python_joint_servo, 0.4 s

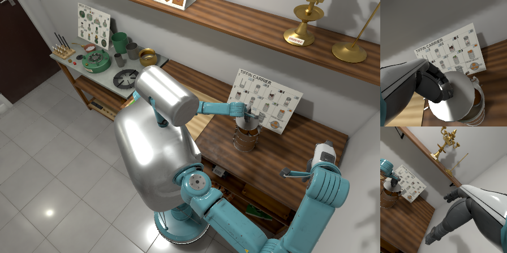R joints 83 74 -23 107 101 -94 7, 381 -360 634, 23 13 -97, 84 48 26, 96, tips 15 -12 123, 21 106 124, 4 106 125. L joints 42 5 -48 98 -6 -110 92, 511 73 260, 19 -17 -97, -68 -74 0, 19, tips 15 -28 124, 20 -61 125, 5 -62 125. Torso joints 468. Base. Camera -64 -475 1296, 21 52 -83, 90 -44 -5
right.servo_j([1.443, 1.297, -0.403, 1.861, 1.767, -1.640, 0.113])
right.gripper.move(0.096)
right.move_thumb(0.015, -0.012, 0.123)
right.move_index(0.021, 0.106, 0.124)
right.move_middle(0.004, 0.106, 0.125)
left.servo_j([0.734, 0.088, -0.830, 1.705, -0.104, -1.915, 1.606])
left.gripper.move(0.019)
left.move_thumb(0.015, -0.028, 0.124)
left.move_index(0.020, -0.061, 0.125)
left.move_middle(0.005, -0.062, 0.125)
torso.move(0.468)
base.move(0.000, 0.000, 0.000)

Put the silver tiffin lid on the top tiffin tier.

right.servo_j([1.442, 1.298, -0.402, 1.862, 1.769, -1.639, 0.114])
left.servo_j([0.766, -0.009, -0.840, 1.564, -0.173, -1.929, 1.696])
left.gripper.move(0.004)
left.move_thumb(0.016, -0.048, 0.118)
left.move_index(0.020, -0.049, 0.121)
left.move_middle(0.005, -0.054, 0.122)
